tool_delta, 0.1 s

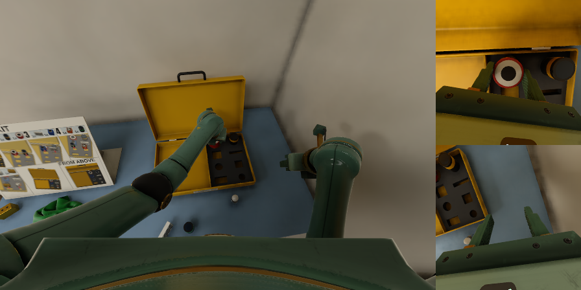R 252 492 255, 0 91 41, 100 -1 1, 59. L -18 621 448, 4 94 34, 99 0 -12, 53. Base. Head 0 56. Camera 676, 0 83 56, 100 0 0

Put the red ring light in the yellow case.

R500500500 L502502503500500500490 B500500500
